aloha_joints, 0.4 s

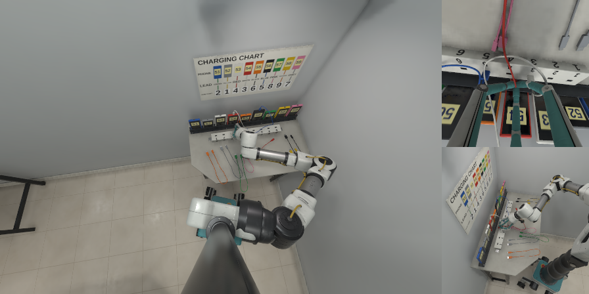R joints 64 38 -97 123 24 -68 8, 564 5 63, 54 25 -80, -5 96 26, 0, tips 0 -4 201, 3 4 200, -5 5 200. Torso joints 431. Base. Camera 37 4 1080, 35 7 -93, 20 -98 0
[1.115, 0.671, -1.691, 2.144, 0.427, -1.191, 0.147, 0.00, 0.000, -0.004, 0.201, 0.003, 0.004, 0.200, -0.005, 0.005, 0.200, 0.431, 0.000, 0.000, 0.000]

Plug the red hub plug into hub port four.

[1.171, 0.675, -1.685, 2.180, 0.483, -1.219, 0.150, 0.10, 0.000, 0.014, 0.194, -0.013, -0.008, 0.192, 0.013, -0.008, 0.192, 0.430, 0.000, 0.000, 0.000]
